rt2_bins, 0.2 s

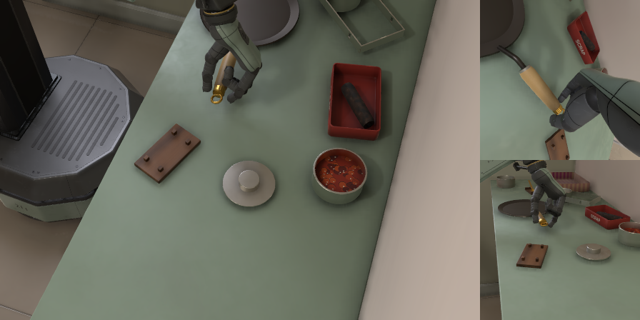R 674 -183 51, -27 -47 -84, 92 13 -36, 20, tips 20 29 149, 20 84 150, 8 52 86, -13 49 79. Camera 1010 -949 1122, -19 49 -85, 93 36 0

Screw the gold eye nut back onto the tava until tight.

0 127 128 129 135 84 127 211 128 128 128 128 128 128 129 128 129 128 128 128
